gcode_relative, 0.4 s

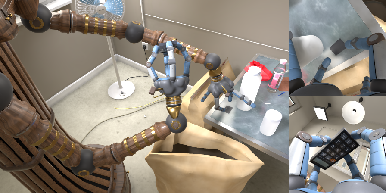R 622 -22 500, 0 62 79, 100 0 0, 55, tips 0 -39 177, 58 1 178, 0 36 179, -96 1 180. L 945 75 35, 32 -20 -93, -66 -74 -7, 62, tips 0 39 171, 145 0 158, 0 -43 175, -145 0 159. Camera 534 -713 933, -2 72 -69, 99 -7 -11

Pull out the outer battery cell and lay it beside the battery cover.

T1 G91 G1 X-0.4 Y1.1 Z0.2 A0.0 B0.0 C0.0 S39.9
T2 G91 G1 X-46.1 Y21.5 Z68.3 A0.0 B0.0 C0.0 S64.1
T2 M100 (thumb) 0.0 1.7 0.9
T2 M100 (index) 0.3 0.0 -1.0
T2 M100 (middle) -0.2 0.7 -0.9
T2 M100 (ring) -0.1 0.0 -0.9
